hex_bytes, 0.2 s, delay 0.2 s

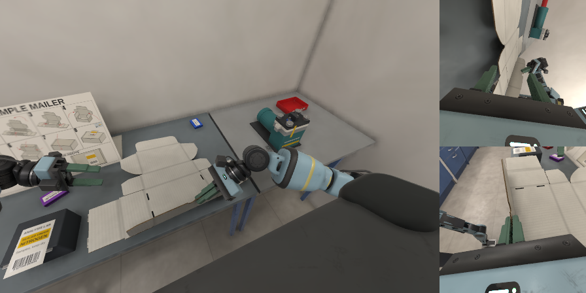R -59 452 206, -78 51 -37, -48 -12 87, 3. L -392 419 266, 90 39 20, 39 -92 5, 65. Base. Camera 1334, 0 73 69, 100 0 0

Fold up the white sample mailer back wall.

8077FA80080E7FB809FFF80D7F39D27ED7FF7DC67A800800800
